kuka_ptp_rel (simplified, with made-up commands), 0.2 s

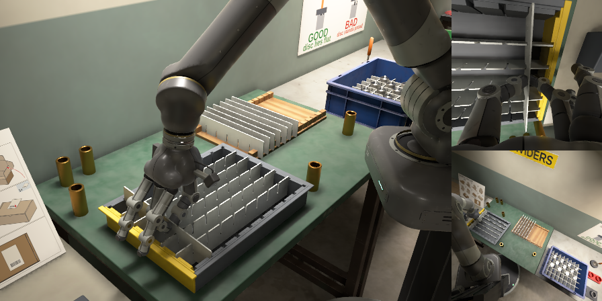R joints -6 30 8 110 -9 39 -50, 584 142 924, 10 11 -99, 61 78 15, 0, tips 0 -8 172, 30 95 176, 0 10 177, -30 99 175. Torso joints 768. Base. Camera 433 822 1501, 5 -86 -51, -100 -7 2

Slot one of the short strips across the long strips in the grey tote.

PTP_REL {A1 0.06, A2 -0.52, A3 0.06, A4 0.17, A5 -0.04, A6 0.34, A7 -0.11}
SET_thumb({thumb_x 0.0, thumb_y -14.1, thumb_z 6.3})
SET_middle({middle_x 0.0, middle_y 27.1, middle_z 14.9})
